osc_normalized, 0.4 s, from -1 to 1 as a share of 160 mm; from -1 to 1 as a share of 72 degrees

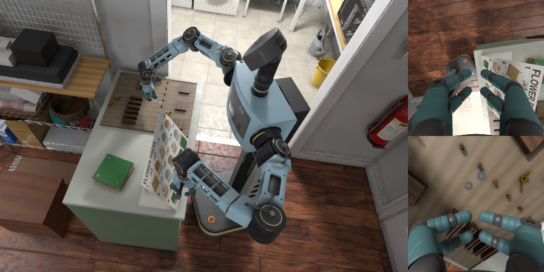R 435 -494 907, 0 0 -100, -37 93 0, 9, tips 19 -13 109, 19 12 109, -19 12 109, -19 -12 109. L 386 214 1152, -1 0 -100, 87 -50 -1, 15, tips 18 15 131, 19 -16 131, -19 -15 131, -19 16 131. Base. Camera 510 612 2142, -22 -52 -83, -96 26 9

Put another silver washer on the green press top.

[-0.074, -0.114, -0.169, 0.000, -0.002, -0.106, 0.67, 0.000, 0.000, 0.000, 0.000, 0.006, 0.003, 0.000, 0.000, 0.000, 0.000, 0.000, 0.000, -0.002, -0.005, 0.001, 0.000, 0.000, 0.000, 0.73, 0.000, 0.000, 0.000, 0.000, 0.000, 0.000, 0.000, 0.000, 0.000, 0.000, 0.000, 0.000, 0.000, 0.000, 0.000]
